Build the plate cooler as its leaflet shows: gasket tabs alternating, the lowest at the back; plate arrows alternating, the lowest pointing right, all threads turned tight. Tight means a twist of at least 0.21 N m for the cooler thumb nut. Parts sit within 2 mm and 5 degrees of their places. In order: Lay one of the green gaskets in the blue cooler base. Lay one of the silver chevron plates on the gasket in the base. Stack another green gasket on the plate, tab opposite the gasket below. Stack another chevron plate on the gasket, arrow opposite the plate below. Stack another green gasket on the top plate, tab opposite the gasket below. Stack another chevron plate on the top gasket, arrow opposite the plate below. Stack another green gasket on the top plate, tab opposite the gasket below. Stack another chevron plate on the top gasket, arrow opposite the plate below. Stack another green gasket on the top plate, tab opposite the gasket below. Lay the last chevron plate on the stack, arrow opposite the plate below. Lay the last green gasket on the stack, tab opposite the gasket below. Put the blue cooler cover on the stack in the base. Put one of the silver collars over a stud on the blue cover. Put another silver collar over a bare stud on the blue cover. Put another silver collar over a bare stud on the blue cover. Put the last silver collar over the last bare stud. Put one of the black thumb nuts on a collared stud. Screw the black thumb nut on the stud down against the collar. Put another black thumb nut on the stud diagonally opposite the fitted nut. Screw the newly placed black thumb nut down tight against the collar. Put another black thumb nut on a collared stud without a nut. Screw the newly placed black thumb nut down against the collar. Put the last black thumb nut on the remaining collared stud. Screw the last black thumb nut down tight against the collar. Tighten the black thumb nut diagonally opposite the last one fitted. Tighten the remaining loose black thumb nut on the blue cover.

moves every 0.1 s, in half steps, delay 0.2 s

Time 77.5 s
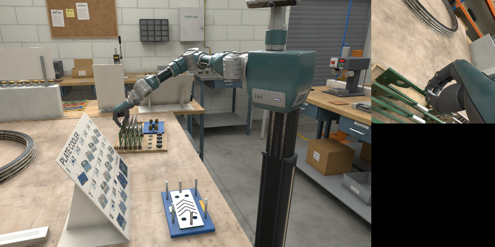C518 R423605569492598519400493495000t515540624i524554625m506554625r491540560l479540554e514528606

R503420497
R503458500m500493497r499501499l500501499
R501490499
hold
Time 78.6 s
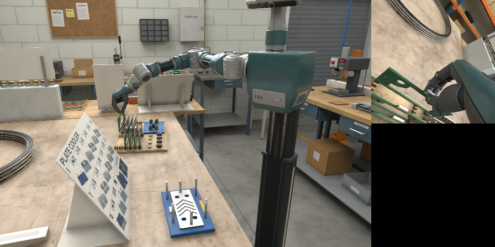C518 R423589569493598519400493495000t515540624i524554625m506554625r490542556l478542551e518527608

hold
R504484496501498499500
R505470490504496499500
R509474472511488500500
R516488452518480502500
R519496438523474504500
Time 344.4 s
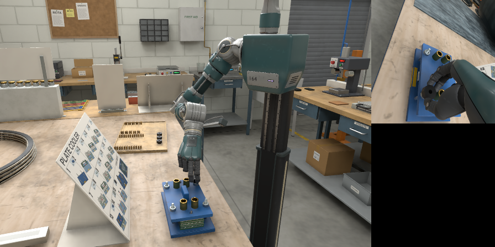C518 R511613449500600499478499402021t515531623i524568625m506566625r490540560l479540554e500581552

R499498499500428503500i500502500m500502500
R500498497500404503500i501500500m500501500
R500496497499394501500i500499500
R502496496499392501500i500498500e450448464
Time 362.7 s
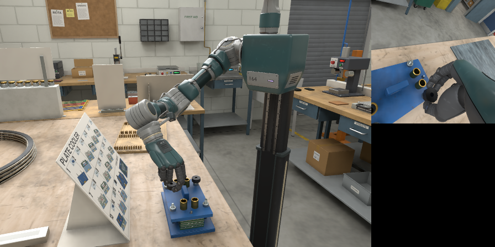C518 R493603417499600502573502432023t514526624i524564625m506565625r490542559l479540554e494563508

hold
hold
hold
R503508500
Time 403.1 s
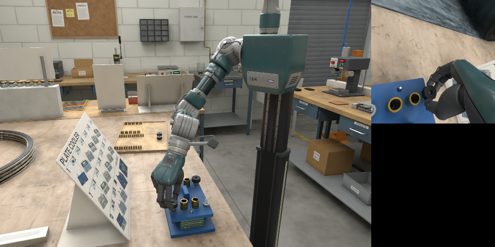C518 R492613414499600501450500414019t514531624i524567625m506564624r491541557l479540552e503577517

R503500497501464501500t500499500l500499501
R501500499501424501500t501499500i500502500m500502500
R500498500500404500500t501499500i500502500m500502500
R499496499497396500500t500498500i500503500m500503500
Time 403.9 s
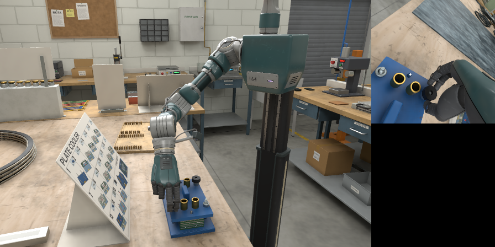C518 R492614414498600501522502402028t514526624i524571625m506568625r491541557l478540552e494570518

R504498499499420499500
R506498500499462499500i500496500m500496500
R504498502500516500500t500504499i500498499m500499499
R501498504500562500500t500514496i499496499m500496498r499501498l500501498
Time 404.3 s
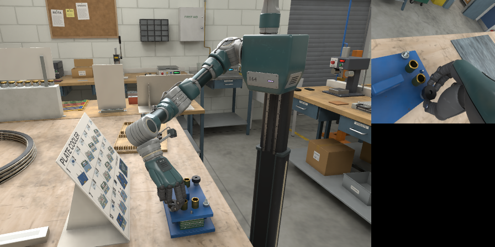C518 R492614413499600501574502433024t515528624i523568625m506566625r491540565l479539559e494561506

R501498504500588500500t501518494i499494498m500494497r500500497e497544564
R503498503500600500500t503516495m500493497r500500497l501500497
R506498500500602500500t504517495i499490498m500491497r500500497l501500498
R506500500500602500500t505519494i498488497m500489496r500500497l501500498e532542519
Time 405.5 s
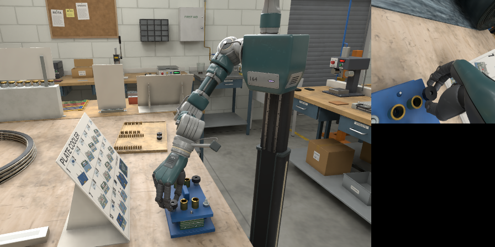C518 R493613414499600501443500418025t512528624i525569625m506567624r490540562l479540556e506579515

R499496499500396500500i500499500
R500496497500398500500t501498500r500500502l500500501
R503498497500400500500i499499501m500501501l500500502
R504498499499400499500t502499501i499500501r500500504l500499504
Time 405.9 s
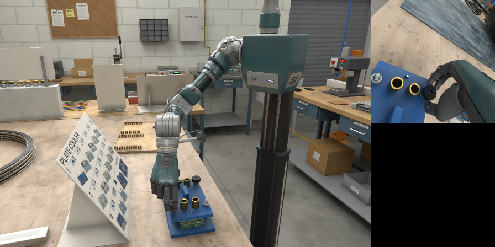C518 R492614414498600502508502400027t513527624i525570625m506568624r490540562l479540556e496572519

R504498499499408499500t502503501i499500500m500497501
R504496499499422499500m500495500
R506496500500470500500t501504500m500495500
R504498502500526500500t500504499i500496500m500499499l500500499
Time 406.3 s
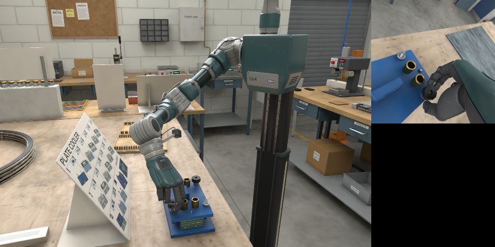C518 R492614413498600501568502427027t515527625i524570625m506568625r491540566l479539560e493563509

R503500506501562499500t501513496i499492499m500496498r500501498l500501498
R501498504499572499500t502522492i499488497m499492496r500500497l501500497
R503498500499552499500t504523491i498487496m499488495l501501497
R504496499500524500500t506522492i498487496m499487495r500500497
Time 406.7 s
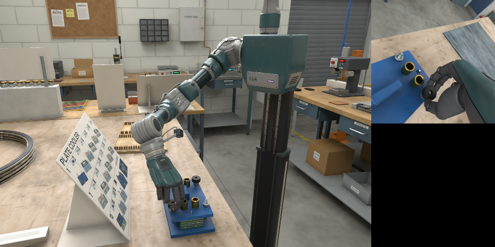C518 R492614414499600501548501412020t512531623i524567625m507566625r491540564l479539558e493565513

Rr500500497l500500498
R503496497499502501500l500500498
R503496500m500489496r499500497l500500498
Rt507521493i498489497m500490496l500501498
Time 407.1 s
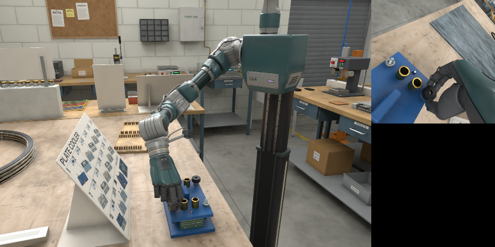C518 R492614414499600501538501408019t512531624i524566625m506564624r491540561l479540555e493566515

Rt507520494i498490497m500491496r500501497l500501498
R503498500501524501500t507519494m499491496l500501498
R504500502503556500500t506518494r500501498l500501498
R506500503500554500500i499491498m499492497
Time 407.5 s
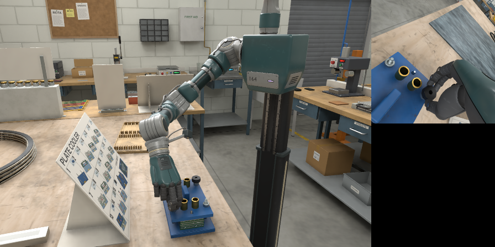C518 R492614414499600500537501407020t513531624i524567625m507564625r490540558l479541553e493567515

Rr499501499l500501499
Rt506518494i499490497
R504500499500502500500i498490497r500502499
hold
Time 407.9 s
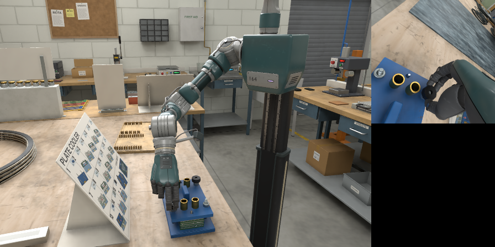C518 R492614414498600501510501400020t513531624i524567625m506564625r490541557l478542551e494570519

hold
R504500502500536500500
R506500503500572500500
R507500502500590500500
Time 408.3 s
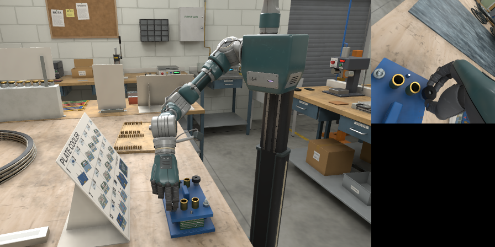C518 R492614414498600501507501400020t513531624i524566625m506564625r490543556l478542551e494570519

R506502500500590500500t505513496i499492498m500494497
R506500500500578500500t502505499i500497499m500498499
R506500500500558500500t501500500i500501500m500501500
R503500500501510501500t501499500i500502500m500501500
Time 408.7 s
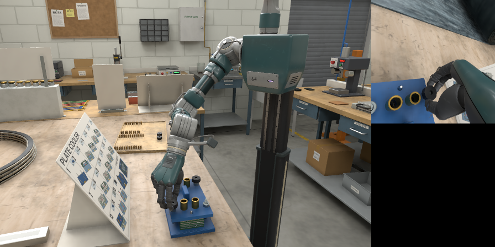C518 R493614414499600500449500414020t512530624i524566625m506564625r490543556l478542551e501576518

R503502500501460501500t503498500i499503500m500501500
R501500501501422501500t503498500i500503500m500502500e448470527
R500500500501404501500t502498500i500502500m500502500
R499498499500400500500i500499500m500502500
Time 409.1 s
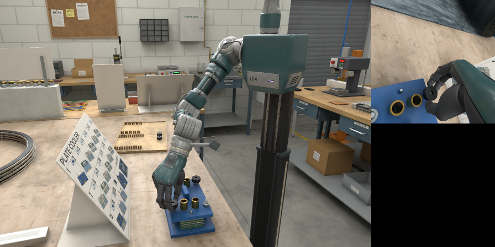C518 R493614414499600501452500412025t512528624i524569625m506567625r490543556l478542551e503577516

R501498499499402499500t501498500i500499500r500499502l500499501
R503496500499402499500l500500503
R503498500499402501500t501498500r500498506l500499504
R503498497499408501500t501503500i500496500m500496500r500498509l501498507
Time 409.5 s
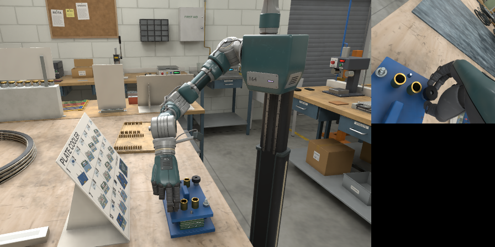C518 R493614414498600502520502402028t514526624i524569625m506569625r490542557l478542552e493569518

R504498499500418500500
R506496500500452497500i500501500m500496500
R504496502499508499500t501499500i499500500m501500500e494496505
R501498504500552500500t501512497i499494498m500495498r500500499
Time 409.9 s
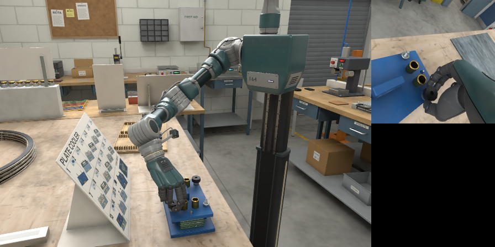C518 R492614413498600501573502432025t515527624i524567625m506566625r490540566l479539559e493561507

R501498504500570500500t502525492i498486496m499489495r500500497l500500497
R501498501500560500500t504533486i498482494m499483492
R501498499500534500500t505531487i498482494r500500497l501500497
R501498499t508531487i498482494m500483493r500500497l501501498
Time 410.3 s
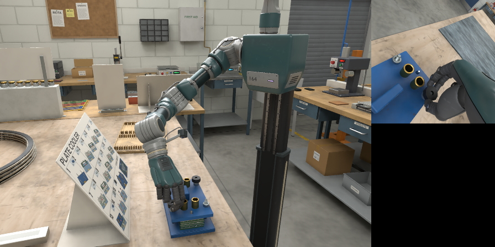C518 R493614414499600501546501411021t513530623i524566625m506565625r490540564l479539557e491563513

R501498499499502501500m499483493r500500497l501501498
Rt508528489i497484495m499485494r500500497l500500498
Rt508525491i496486496m499487495r500500497l500500498
R503498500500516500500t508521493i497488497m499489496l500500498
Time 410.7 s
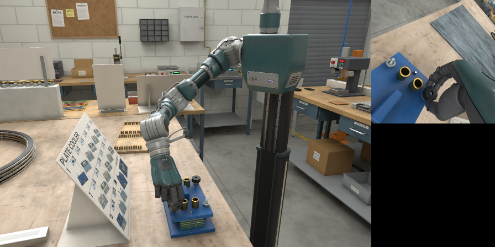C518 R493614414498600501538501408019t512530623i525565625m507564625r490540561l479540555e491564516

R500500500500546500500t508519494i497489497m499490496r500501498l500501498
R500500500500556500500t508517495i498490497m499491497
R500500500500536500500t507516495i498491497m499493497r499501498l500501499
Rt507515496r499501499l500501499
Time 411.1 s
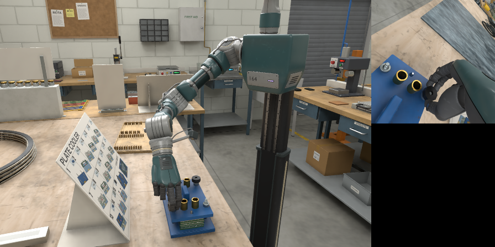C518 R492614414499600501519501402020t513530623i525565625m506564625r491540558l479541552e491565517

Rt507514496
Rt506516495i497490497r500502499
R503500500500518500500t506519494i497489497m500493498
R504500502500552500500t506522493i497487496m500491497
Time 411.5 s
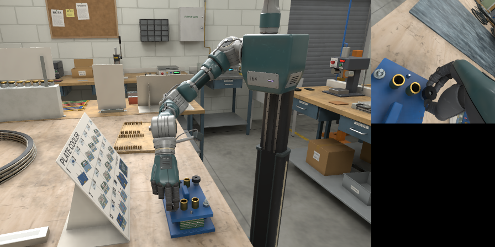C518 R492614414499600501509501400020t515529624i525565625m506563624r490541557l478542551e491567519

R506500503500578500500i498486496
R507500502500590500500
R506500500500586500500t504512497i498492498m500495498
R506500500500572500500t501501500i499500500m500499500
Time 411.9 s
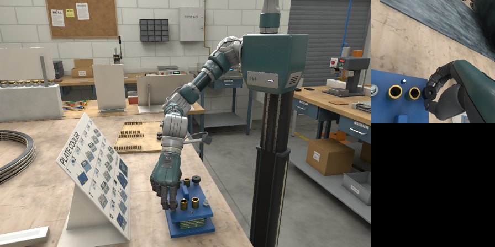C518 R492614414499600501471500404019t514530624i524566625m506563625r490543556l478542551e494570520

R504500502501540501500t502499500i499502500m500500499
R504500502503490500500t504498500i500503500m500501500
R503502500503442500500t504498500i500502500m500501500e464478520
R503500500500412500500t503498500i500502500m500502500
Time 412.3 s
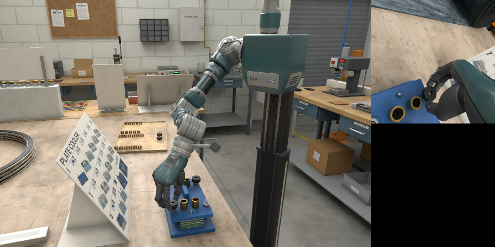C518 R493614414498600500436499423023t511528624i524567625m506565625r490543556l478542551e501575515

R501500501499402501500t501498500i500502500
R501498499499402501500
R503498497500404500500
R503498497499406499500e483456464
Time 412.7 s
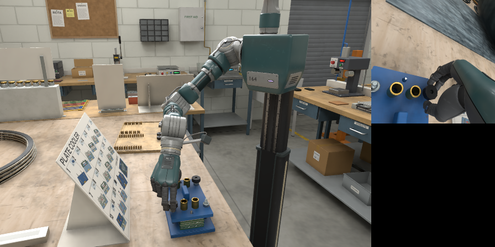C518 R492614414498600501492501400028t514526624i524570626m506567625r490543556l478542551e493570520

R504498499499406499500i500499500m500501501r500499502l500499502
R504498499500412500500t501503501i500495500r500497510l501497509
R507498499500422500500
R506496500499464499500t501504501i500499500r500499507
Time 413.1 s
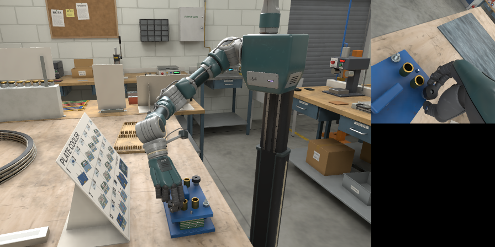C518 R492615414498600501556502417029t514525624i524570626m506568625r490542557l478541552e489561514

R501496501499520499500t500503499i499498499m500497499l500500501
R501498504500560500500t501515495i499493498m500491497r500501498l500501498
R503498503500572500500t501517495i499491498m500491497r500500497l501500497
R503498500500554500500t502513496r500500497l501500497
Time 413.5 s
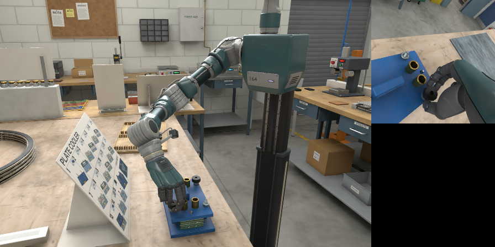C518 R492614414499600501565501424024t515528624i524568625m506567625r490540566l479539559e491559508

R501496499500526500500t505515495i498489497m500491496r500500497l501500497
R501496499499508501500t507517494i497489496m500490496r500500497
Rt508520493i497488496r500500497l500500498
Rt508522492m499490496r500500497l500500498
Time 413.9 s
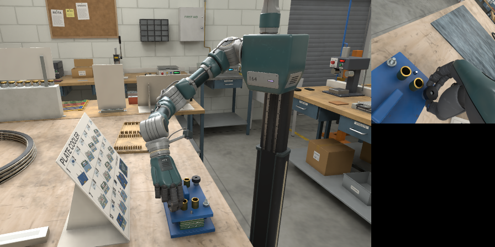C518 R493615414499600501538501408020t512530623i524565625m506565624r490540561l479539555e489562516

Rt509525491i498486496m499488495l500500498
R500496500500522500500r500501497l500501498e494496505
R501496499501552499500t509524492m500489496
R501496499500554500500t509522492i497488496m500490496l500501499
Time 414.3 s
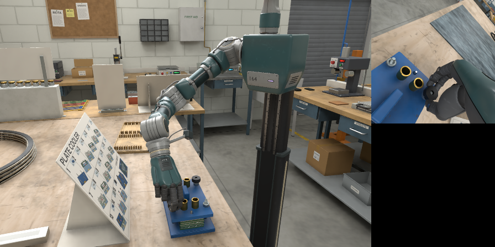C518 R492615414498600501537501407019t512531623i525566625m506565624r490540559l479540553e489562516

R503496500499532501500t511520493m500491496r499501499l500501499
Rt513517494i497491497m499492496
Rt514515495i497493497m499493497r500501499l500501499
Rt515514496i497493498r500502499
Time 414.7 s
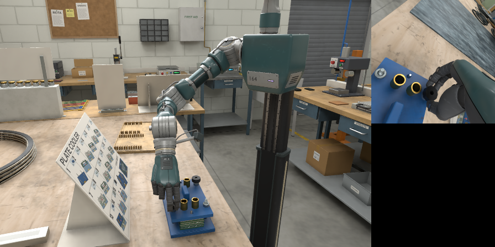C518 R493614414498600501510501400019t509531623i525564625m507565624r490541557l478541551e489564519

R503498500501520499500m500494498
R506498503501550499500t514517494i497490497m500493497
R507498502500552500500t514518494i497488496m500495498
R510498502500530500500i497486496m500497499
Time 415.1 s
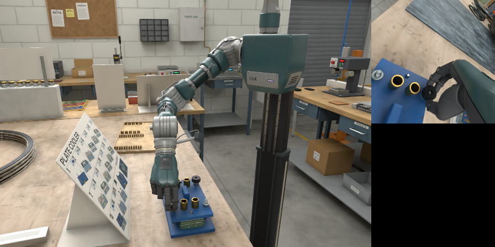C518 R492614414499600501501501400019t511531623i525566625m506563624r490543556l478542551e489564519

hold
hold
Rt512514495
Rt506507498i499493498m499500500
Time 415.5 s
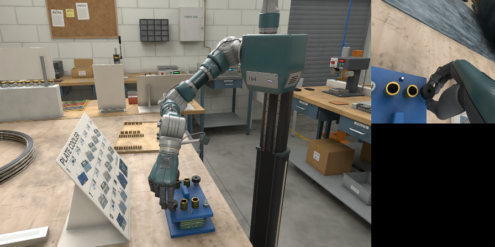C518 R491614414498600501481501402016t512533623i523567625m506560623r490543556l478542551e490566520

Rt501500500i500501500m500501500
Rt501499500
Rt502498500i500502500m501502500
Rt502498500i500502500m500502500
Rt502497500i500503500m500503500
Rt504494501i500504500m500507501r500499502l500499501
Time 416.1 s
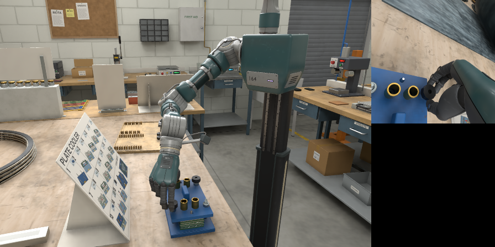C518 R492614414498600501481501402020t510530623i523569625m506562623r490543556l478542551e491566520

Rt505493501i500502500m501509502r500498506l501498505
Rt503494501m501509502r500499504l500498504
Rt501497500i500499500m500504501r500499503l501498504
R504480504m500500501r500498504l500499504
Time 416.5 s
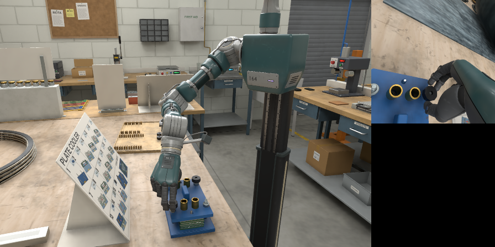C518 R493614414499600501481501402031t514524624i523573625m506569624r490542558l478541552e491566520

R503450509500498500500m500499500
R498440532499490501500r500499503l500501503
R492454568500480500500r500500502l501500502
R488474593500474500500
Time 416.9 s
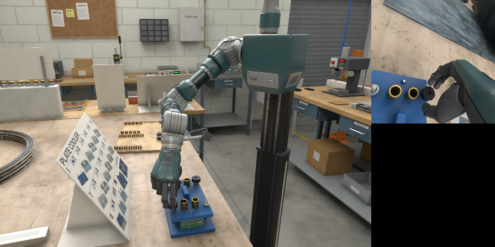C518 R493610415499600501482501402036t515521624i523572625m506572625r490539564l478539558e489565520

R485482604500472500500r500501501
R488490607500472500500
R488492607500472500500
R488496607500472500500
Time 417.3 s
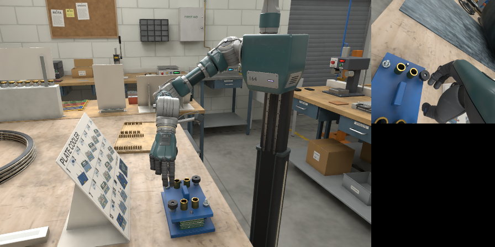C518 R490603431498600500498500400035t515521624i523572625m507572625r490540566l479539560e482562537

R487500609501472499500e487458603
R485502610501474499500
R485504610501474501500
R488506610501474501500
